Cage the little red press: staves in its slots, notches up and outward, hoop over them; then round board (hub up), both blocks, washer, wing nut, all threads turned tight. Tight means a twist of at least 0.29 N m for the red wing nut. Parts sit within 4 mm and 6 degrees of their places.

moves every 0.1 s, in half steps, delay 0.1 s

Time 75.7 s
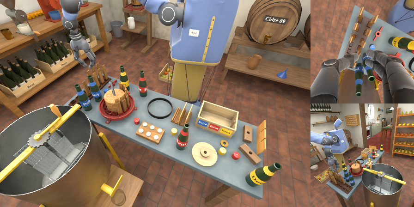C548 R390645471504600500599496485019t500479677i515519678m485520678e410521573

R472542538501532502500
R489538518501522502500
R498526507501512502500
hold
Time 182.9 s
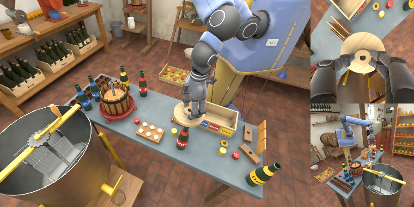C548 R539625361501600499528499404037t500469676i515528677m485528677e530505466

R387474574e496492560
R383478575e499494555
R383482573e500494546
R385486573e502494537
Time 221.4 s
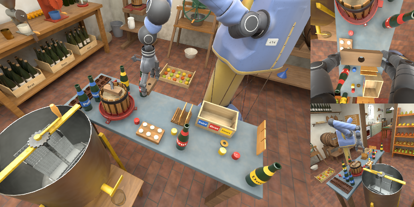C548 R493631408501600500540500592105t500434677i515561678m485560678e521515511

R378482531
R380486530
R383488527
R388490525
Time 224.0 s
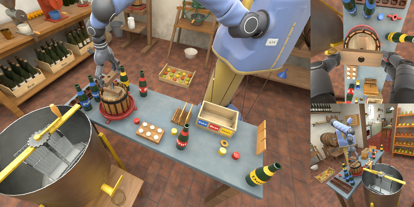C548 R440631421500600499540501592105t500434677i515561678m485560678e519517500

R503524501
R503530501
R503534501
R503534501
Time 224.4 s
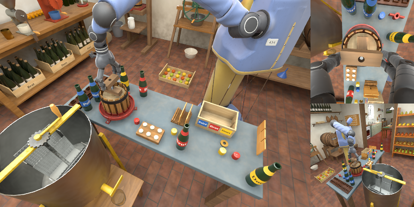C548 R440637421500600499540501592105t500434677i515561678m485560678e517520500

R501532502
R501522504
R503510501
R503502501
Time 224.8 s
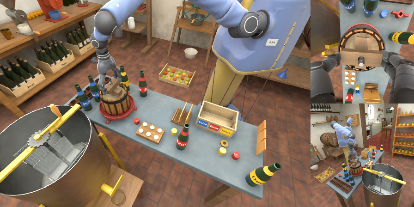C548 R440645421500600499540501592105t500434677i515561678m485560678e515524500

hold
hold
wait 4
R501494504
hold
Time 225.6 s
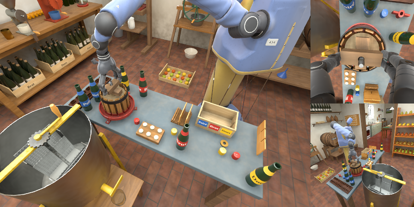C548 R440646421500600499540501592105t500434677i515561678m485560678e515524500

hold
R503496501
Rt500512500i500489500m500489500
Rt500504500i500496500m500496500
Rt500499500i500501500m500501500
Rt500498500i500502500m500502500
Rt500497500i500504500m500504500
Rt500497500i500504500m500504500
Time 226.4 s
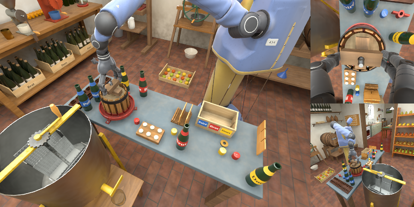C548 R440645421500600499540501592108t500431677i515562678m485562678e515524501

Rt500491500i500512500m500512500
Rt500494500
hold
hold
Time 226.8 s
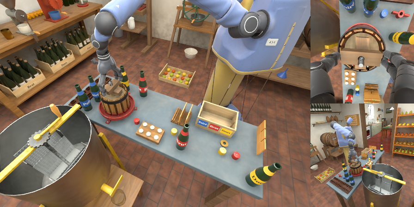C548 R440645421500600499540501592125t500424677i515572678m485572678e515524500

hold
hold
R503494501
R503478501
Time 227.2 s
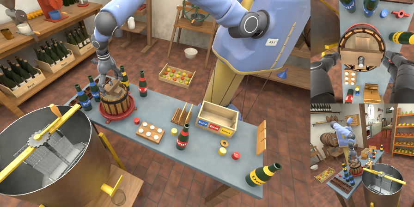C548 R440645421500600499540501592128t500424677i515574678m485574678e515524500

R501460502
R503446501
R503446501
R501464504
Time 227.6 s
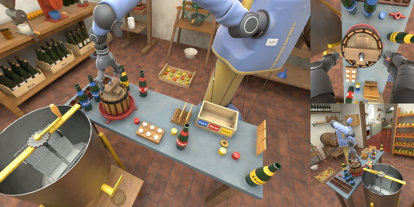C548 R440637421499600499540501592128t500424677i515574678m485574678e517520500

R503486501
hold
hold
hold
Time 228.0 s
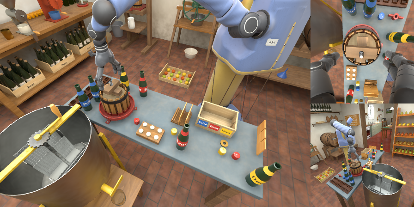C548 R440634421500600499540501592128t500424677i515574678m485574678e518518500

hold
Ri500501500m500501500
Rt500495501i500505501m500505501
Rt500490501i500510501m500511501
Rt500490501i500513500m500511501
Rt500490499i500510499m500511499
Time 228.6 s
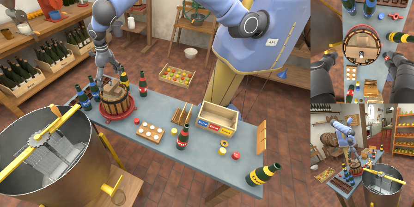C548 R440634421500600499540501592144t500416678i515582679m485583679e518518500

Rm500506499
Rt500496499i500502500
hold
hold
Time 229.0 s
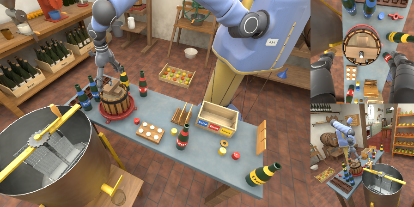C548 R440634421500600499540501592152t500408676i515590678m485590678e518518500

R510476499500496500500t500509500i500491500m500492500
R523456495500494500500t500513500i500488500m500488500e506490492
R553452483500490500500t500512500i500489500m500489500e509484501
R581462470500486500500t500509499i500490499m500489499
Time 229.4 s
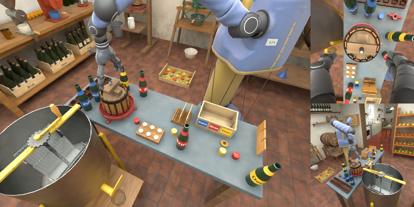C548 R443629420500600499537501593140t500418677i515580679m485580679e520516501

R605476460500482500500t500507500i500489500m500489500
R620486455499478498500t500506500i500489500m500489500
R627492451499476498500t500506500i500488500m500488500
R629496450499474498500t500506500i500489500m500488500
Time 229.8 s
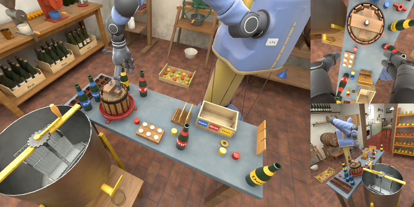C548 R467624411499600499523501597118t500427677i515568678m485568678e524510505

R627500451499472498500t500507500i500489500m500488500
R627506451499470498500t500508500i500488500m500488500
R629510450501470497500t500509500i500488500m500488500e491510473
R629512450501470497500t500509500i500488496m500488495
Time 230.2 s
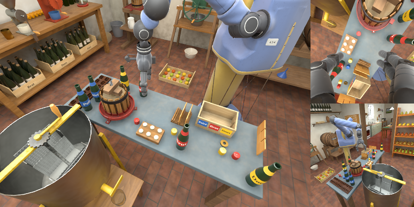C548 R495625400499600499501501600095t500436677i515554678m485553678e526507504

R626514449499468496500t500509500i500488490m500488489
R627516451499468496500t500509500i500490488m500494493
R627518451499468498500t500509500i500495493m500496493
R627520451499468498500t500511493i500497493m500497493
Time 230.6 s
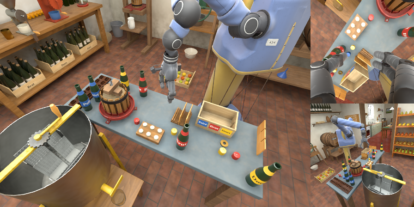C548 R522629389499600500478500597070t500447677i515539668m485540670e525508496

R625524451499468498500t500512488i500498496
R623528452499468498500t500510489i500501500m500501500
R617528454499470498500t500505500i500497499m500497499
R610528458499472496500t500498502i500500499m500499499
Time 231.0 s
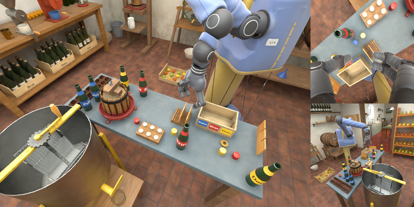C548 R549635378499600500455499589055t500461666i515537665m485538665e524510481

R602530463499474496500t500501497e492534423
R592530466499476498500t500503496i500499499m500499499e496532423
R586530468499478498500t500500497i500501500m500501500
R586532466499480498500t500500497
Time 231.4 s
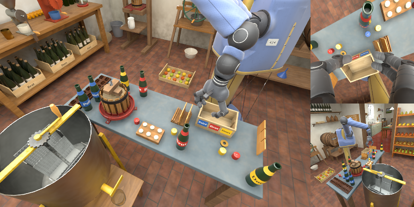C548 R571642370499600501438499579051t500462665i515536663m485536663e525514463

R584536467499482498500e535488419
R583540469499482496500e548480420
R583548469497482497500t500500499e551484416
R579554470497482499500
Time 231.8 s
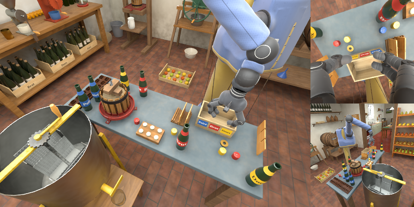C548 R589651362499600501428499569052t500462662i515537663m485536663e535509444

R571566473499482498500
R560582477499484496500
R546594481497486497500
R526602490497488499500
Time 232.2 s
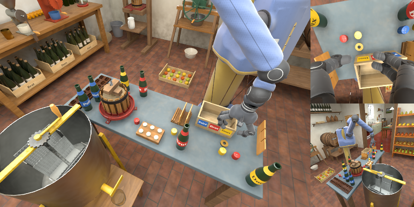C548 R604667357499600501419499559052t500462662i515537663m485536663e547511423

R510606499
R501596502497498499500
R498580501
R501560502
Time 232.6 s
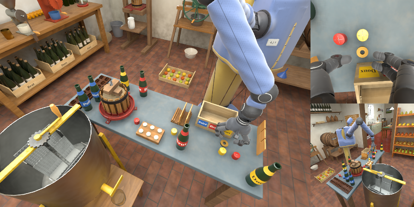C548 R606689356499600501417499555052t500462662i515537663m485536663e551522408

R501544504
R501520502
R499504503499500498500
hold
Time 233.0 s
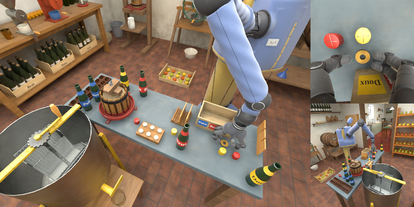C548 R606698356500600500417500555052t500462662i515537663m485536663e551529403

hold
R503506501
R503518503
R503520503
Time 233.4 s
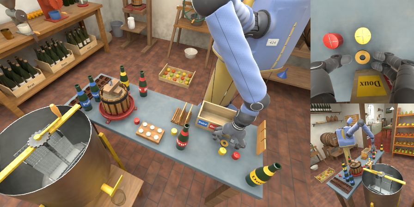C548 R606699356500600500417500555052t500462662i515537663m485536663e551530403

R503514503
hold
R501502504
hold
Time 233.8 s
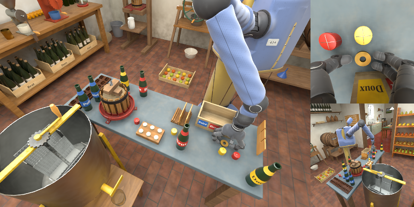C548 R606702356500600500417500555052t500462661i515537663m485537663e551531401

Ri500500501
Rt500504498i500495498m500496498
Rt500512497i500487497m500488497
Rt500512498i500488498
Ri500490499m500490499
R501496502m500500499
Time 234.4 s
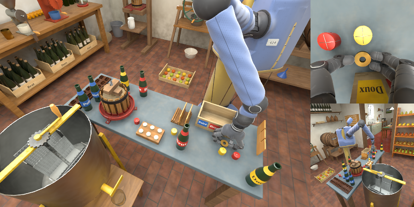C548 R606702356500600500417500555034t500471659i515527660m485528660e551532401

Rt500505498i500499499m500499499
Rt500507497i500499498m500497498
hold
R503494501t500505498i500497498
R503478501i500497499
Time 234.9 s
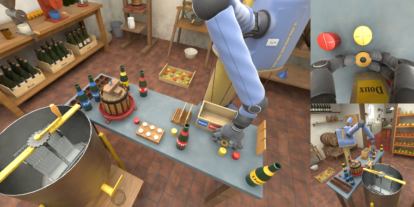C548 R606702356500600500417500555032t500473659i515527660m485528660e551532401

R501456502
R501432502
R501412502
R501390504t500505498i500497499
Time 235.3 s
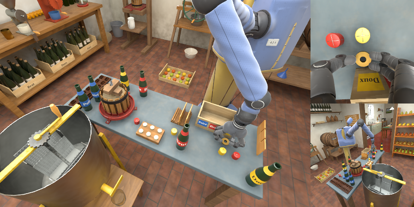C548 R606694356501600500417501555032t500473659i515527660m485528660e550527406

R497378505501502502500i500496499
R471394514m500495499
R443418525501502502500
R426436530502504499500t500506497
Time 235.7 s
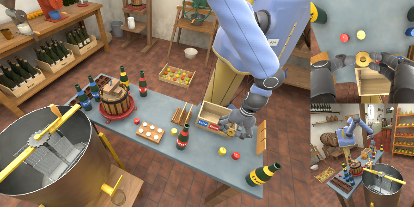C548 R603670357500600499417500556032t500473659i515527660m485528660e546514421

R420448532
R417454535501504502500
R413458536e472486583
R409458538501504502500e480480582
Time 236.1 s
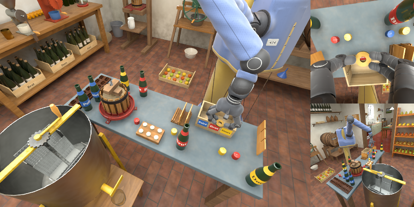C548 R584658365501600499419501558032t500473659i515526660m485528660e533511447

R405458539501506502500
R400462541
R398464543503504503500
R393464545503506503500
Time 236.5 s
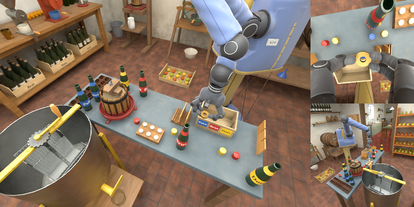C548 R565650372501600499420502560032t500473659i515526660m485528660e529509462

R385462548501506502500
R379460549501506502500e507478573
R379460549501508502500e513474559
R379464549501508504500e512478551
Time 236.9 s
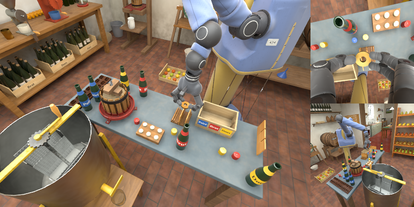C548 R540643382501600499423501564032t500473659i515526660m485528660e528505481

R377466550501506504500
R376468551501506502500
R378468552501506502500
R378468552501506502500
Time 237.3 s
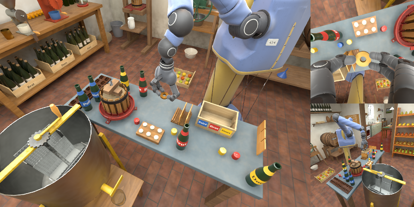C548 R513636392501600499426501568032t500473659i515526660m485528660e530500493

R379472549501506502500
R377474550501506504500
R377476550501506504500
R376478551501506502500
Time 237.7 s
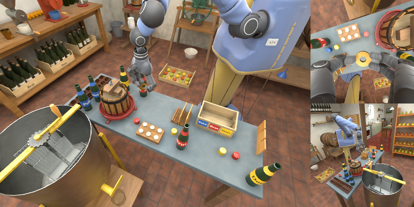C548 R485631403501600499429501571032t500473659i515526660m485528660e532498497

R377482550501506502500
R381488549
R393494545501504502500
R405504539
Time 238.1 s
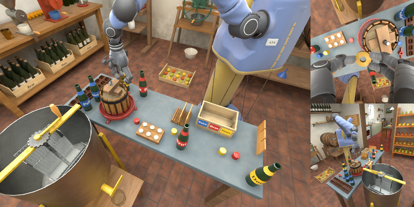C548 R458627413501600500432501573032t500473659i515526660m485528660e531500494

R424514533501502504500
R454524521501502504500
R480532511
R497522503
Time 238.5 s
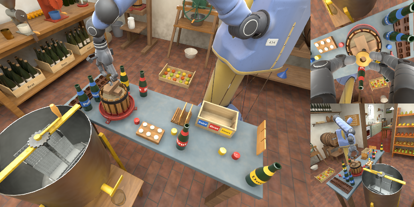C548 R440631420501600500434501575032t500473659i515526660m485528660e527505489

hold
hold
hold
R504500501492502501500
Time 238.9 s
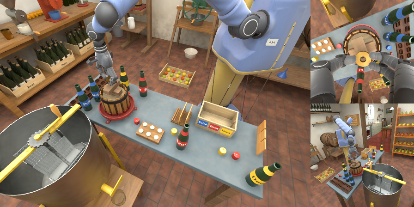C548 R440634420500600500434500575032t500473659i515526660m485528660e526507489

R504502501485502500500
R503502503488500502500
R503504503
R504506501
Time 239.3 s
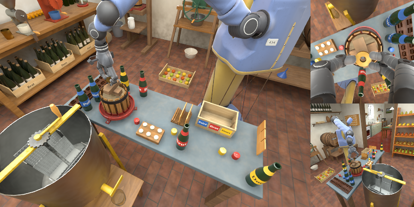C548 R440635420500600493434505575032t500473659i515526660m485528660e525508497

R502506499
R502506499
R503508501
R503516501
